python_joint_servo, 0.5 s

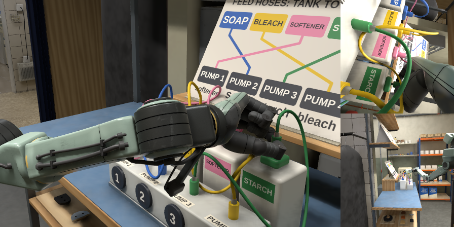R joints 3 51 61 69 -70 -129, 895 166 185, 85 37 -38, -32 93 19, 2, tips 18 40 129, 24 68 131, 8 54 76, -14 52 67. Torso joints 547. Base. Camera 904 -453 443, -31 89 -32, 94 33 0
arm.servo_j([0.049, 0.883, 1.072, 1.197, -1.220, -2.250])
arm.gripper.move(0.002)
arm.move_thumb(0.018, 0.040, 0.129)
arm.move_index(0.024, 0.068, 0.131)
arm.move_middle(0.008, 0.054, 0.076)
arm.move_ring(-0.014, 0.052, 0.067)
torso.move(0.547)
base.move(0.000, 0.000, 0.000)

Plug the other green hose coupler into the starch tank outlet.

arm.servo_j([0.057, 0.881, 1.007, 1.246, -1.204, -2.305])
arm.gripper.move(0.000)
arm.move_thumb(0.025, 0.063, 0.116)
arm.move_index(0.030, 0.046, 0.116)
arm.move_middle(0.008, 0.054, 0.075)
